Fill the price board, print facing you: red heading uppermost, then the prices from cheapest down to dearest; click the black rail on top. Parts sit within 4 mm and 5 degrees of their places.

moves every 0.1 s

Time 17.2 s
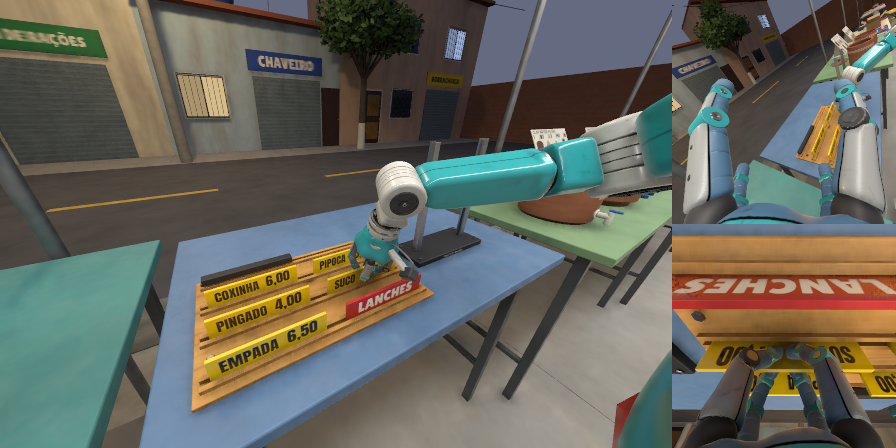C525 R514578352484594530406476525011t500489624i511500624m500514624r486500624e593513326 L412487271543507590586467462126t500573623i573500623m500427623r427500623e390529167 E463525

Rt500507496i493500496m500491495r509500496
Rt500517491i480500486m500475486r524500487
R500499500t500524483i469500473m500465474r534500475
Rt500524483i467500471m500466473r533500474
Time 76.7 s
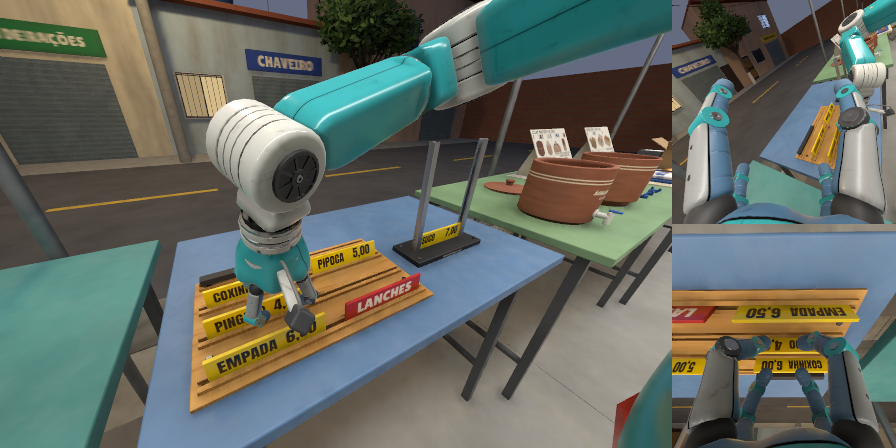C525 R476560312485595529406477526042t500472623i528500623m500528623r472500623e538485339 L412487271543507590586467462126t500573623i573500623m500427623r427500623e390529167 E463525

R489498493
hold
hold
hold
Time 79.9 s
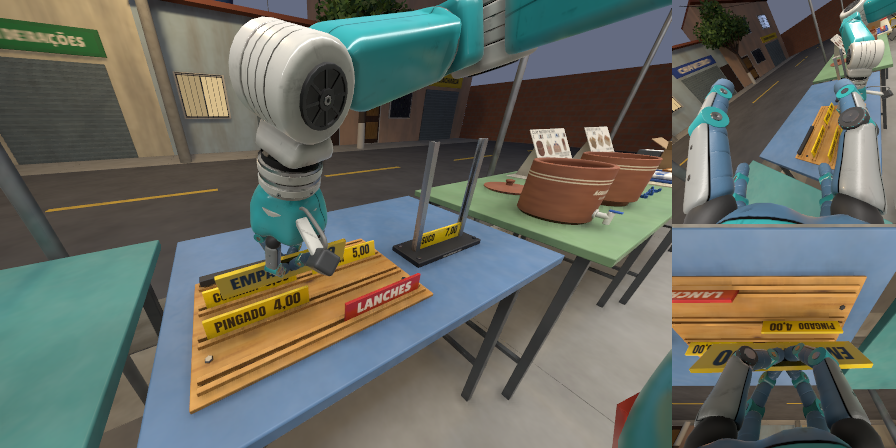C525 R483545318484594529406476525005t500491621i510500622m500510622r490500621e547476342 L412487271543507590586467462126t500573623i573500623m500427623r427500623e390529167 E463525

R524461530
R523462530
R523462530
R524461530e541472492
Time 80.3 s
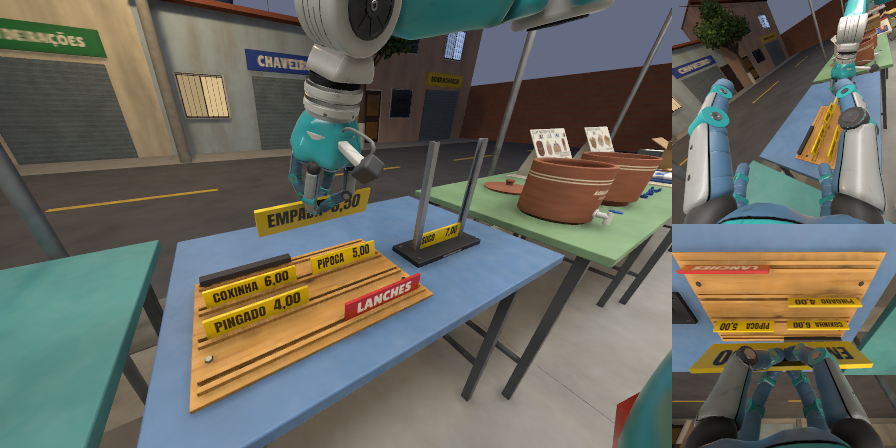C525 R493529332484594529406476525005t500491621i510500622m500510622r490500621e566464342 L412487271543507590586467462126t500573623i573500623m500427623r427500623e390529167 E463525

R524461530e539473489
R524462530
R524462531
R524462531
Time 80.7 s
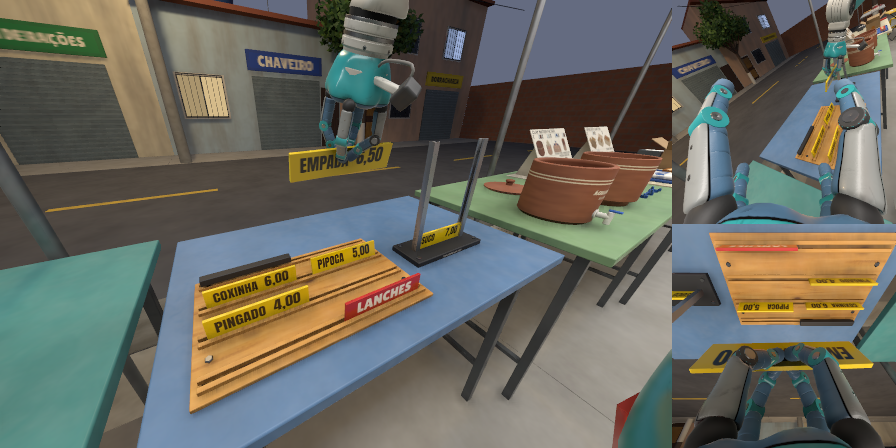C525 R503513345484594529406476525005t500491621i510500622m500510622r490500621e582454337 L412487271543507590586467462126t500573623i573500623m500427623r427500623e390529167 E463525

R527465531501500500500i466500469r531500474
R530468531
R533472531500501500500
R536476531499501499500
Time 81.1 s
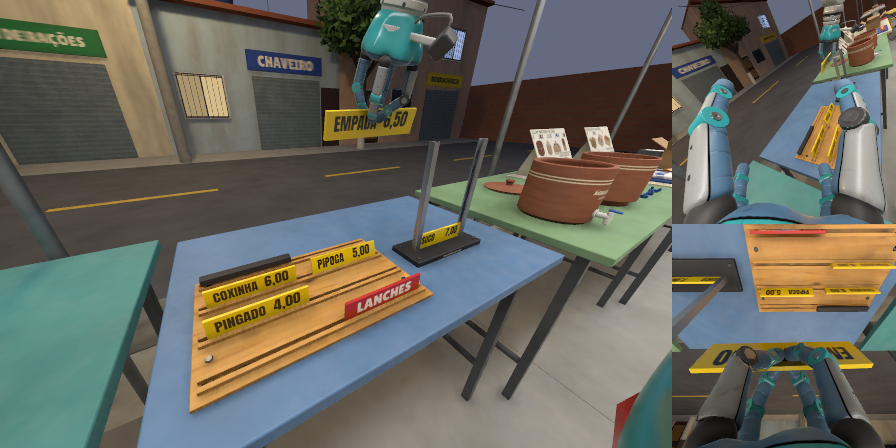C525 R516501359484594530406476526005t500491621i510500622m500510622r490500621e595450330 L412487271543507590586467462126t500573623i573500623m500427623r427500623e390529167 E463525

R539482532497500496500
R541486531495500495500
R543491530494500494500
R545496529495500494500
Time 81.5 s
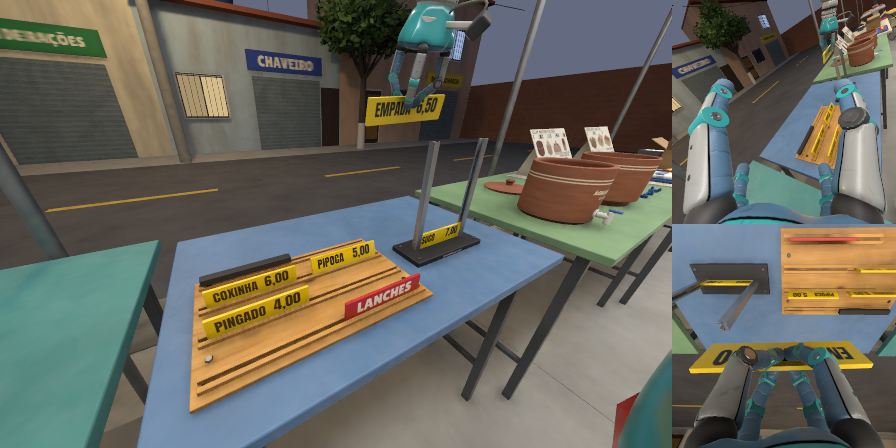C525 R534496372491597522405485527005t500491621i510500622m500510622r490500621e602450326 L412487271543507590586467462126t500573623i573500623m500427623r427500623e390529167 E463525

R545500528495500494500r530500475
R546502527495501495500
R546502527495501495500e503498497
R546502527495500494500e500500500
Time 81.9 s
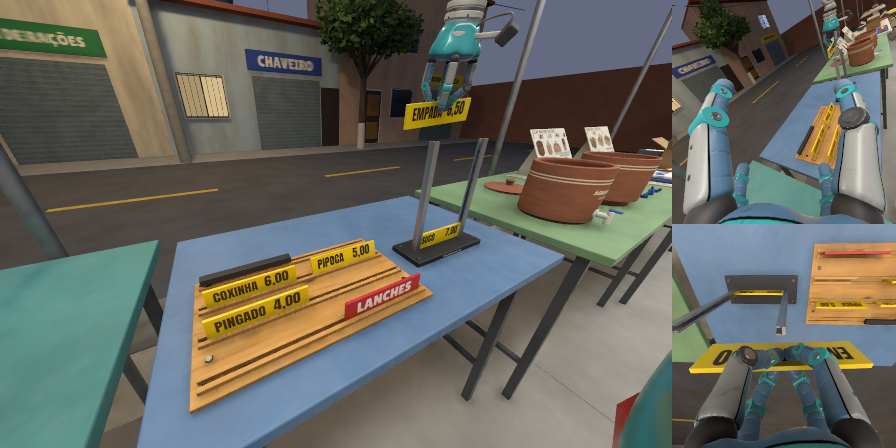C525 R554497384499599515404495529005t500491621i510500622m500510622r490500621e605451324 L412487271543507590586467462126t500573623i573500623m500427623r427500623e390529167 E463525

R545501527495500494500e497503503
R543503526495500495500e494504506
R536502521496500496500
R526501514498500496500
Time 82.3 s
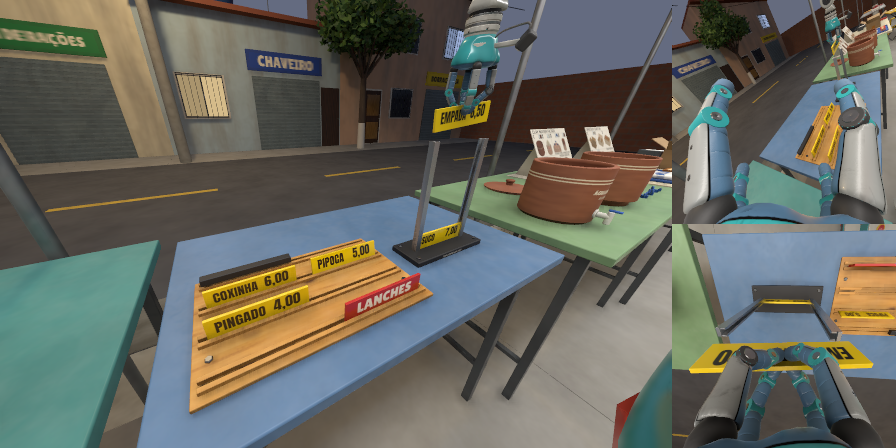C525 R571499394505600507404503528005t500491621i510500622m500510622r490500621e603452326 L412487271543507590586467462126t500573623i573500623m500427623r427500623e390529167 E463525

R514500507
R504499502500500499500
R500498500
hold
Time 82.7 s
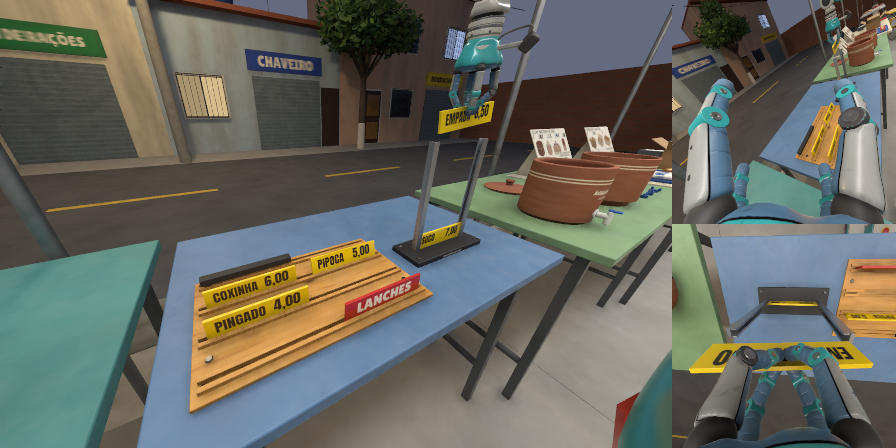C525 R573499395507600507404505528005t500491621i510500622m500510622r490500621e602453327 L412487271543507590586467462126t500573623i573500623m500427623r427500623e390529167 E463525

R500499500
R500505500500500502500
R499511500500500503500
R500514499
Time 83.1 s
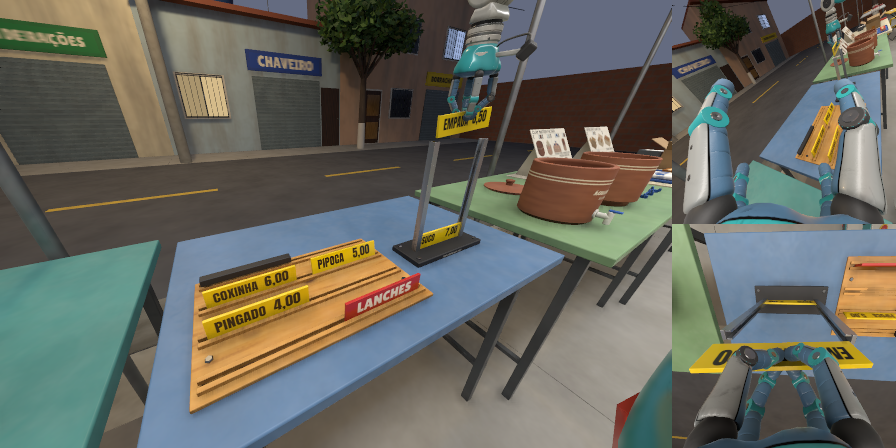C525 R573502395505600507404502528005t500491621i510500622m500510622r490500621e602453326 L412487271543507590586467462126t500573623i573500623m500427623r427500623e390529167 E463525

R500513499500500501500i465500468m501468471r530500476
R498511498
R497509498499500502500
R499508499498500504500
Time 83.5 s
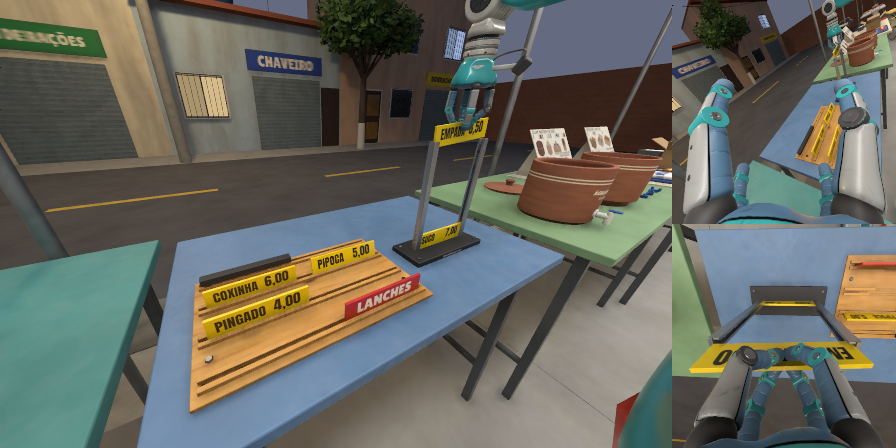C525 R572507395502600506404501528005t500491621i510500622m500510622r490500621e603454326 L412487271543507590586467462126t500573623i573500623m500427623r427500623e390529167 E463525

R502508500497500506500
R502513501497500506500
R502519501497500505500
R502527500
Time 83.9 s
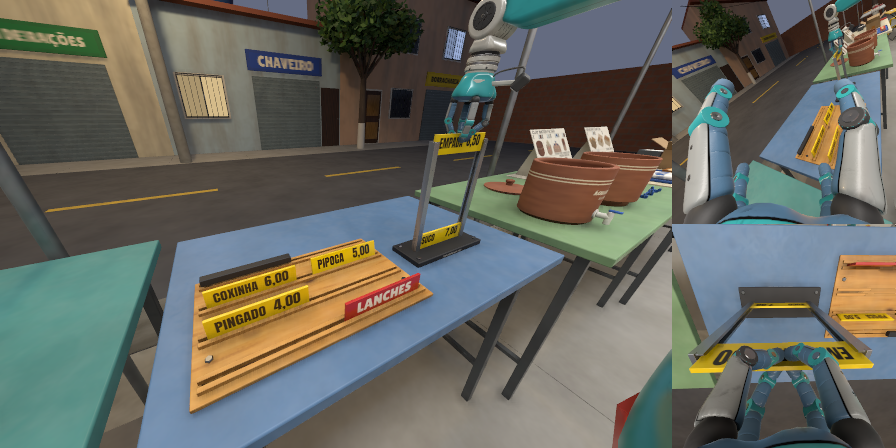C525 R573515395495600501404494529005t500491621i510500622m500510622r490500621e603457327 L412487271543507590586467462126t500573623i573500623m500427623r427500623e390529167 E463525

R501533500
R501539500
R501544500
R500546500t500521484m501468471r529501477e495513506
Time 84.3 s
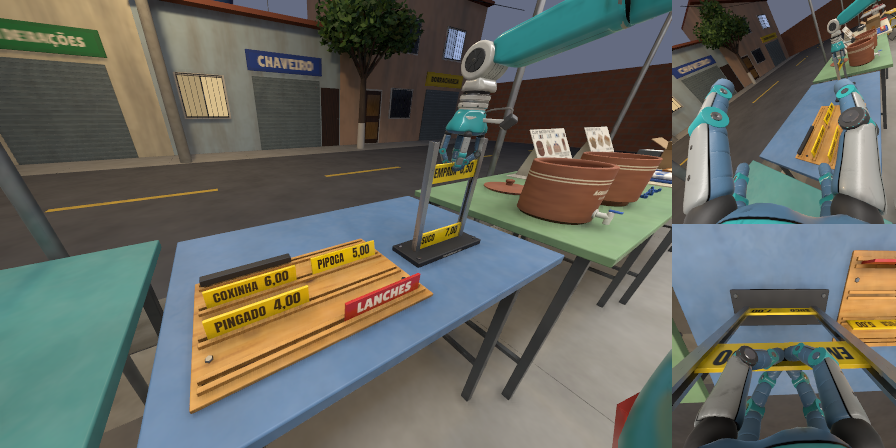C525 R573533395495600501404495529005t500491621i510500622m500510622r490500621e603462329 L412487271543507590586467462126t500573623i573500623m500427623r427500623e390529167 E463525

R500547500e494514506
R500546500e493517507
R500546500e493520506
R501543500e492520506
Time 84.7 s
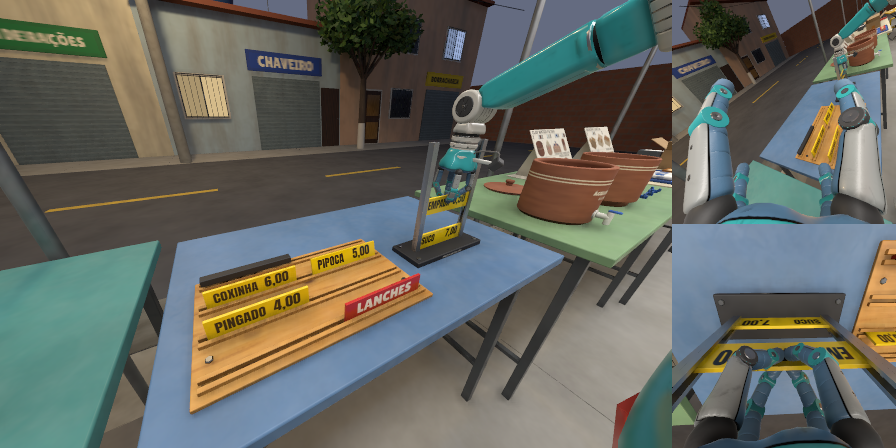C525 R573554395495600501404494528005t500491621i510500622m500510622r490500621e600469332 L412487271543507590586467462126t500573623i573500623m500427623r427500623e390529167 E463525

R500538500
R500528500
R501518500t500517489i472500478m501474480r523500484
R501508500t500506497i489500494m500490495r509500496
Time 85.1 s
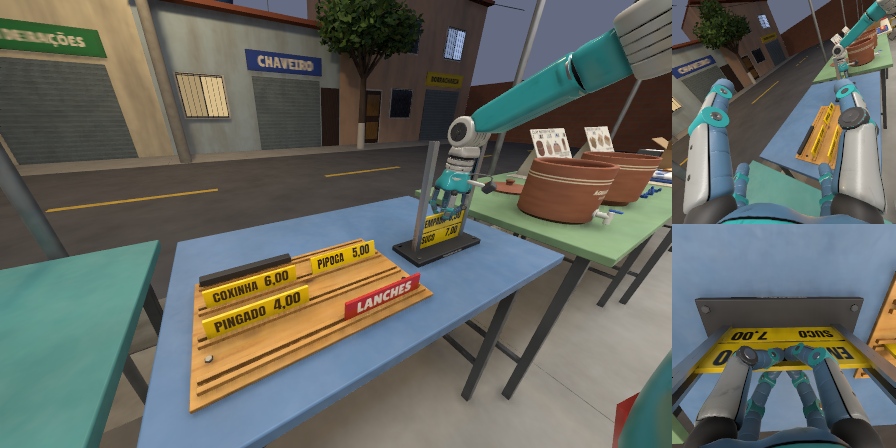C525 R574565395495600501404494528005t500491621i510500622m500510622r490500621e597476334 L412487271543507590586467462126t500573623i573500623m500427623r427500623e390529167 E463525

R500503500t500499500i501500500m500501500r499500500
Rt500498500i502500500m500502500r498500500
Rt500497500i503500500m500503500r497500500
Rt500497500i504500500m500504500r496500500
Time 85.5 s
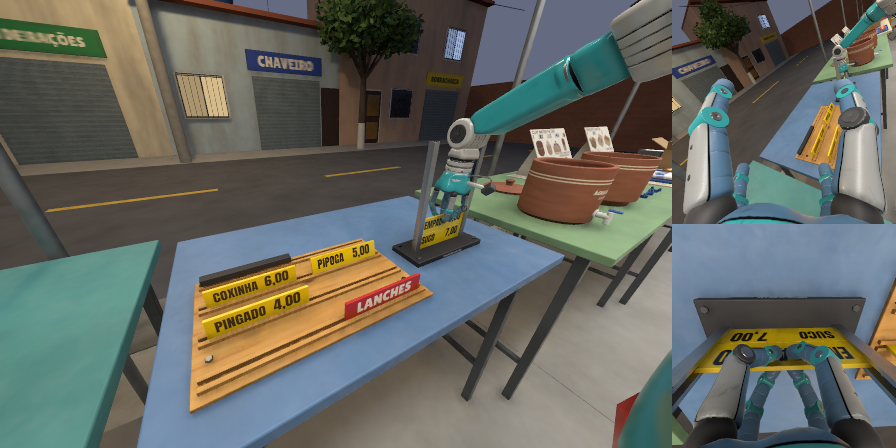C525 R574565395495600502404494529012t500487622i513500623m500513622r487500622e596477334 L412487271543507590586467462126t500573623i573500623m500427623r427500623e390529167 E463525

Rt500486500i515500500m500514500r486500500
Rt500482501i517500500m500515501r485500501
Rt500488501i512500500m500511501r489500501
R501487499t500496501i505500501
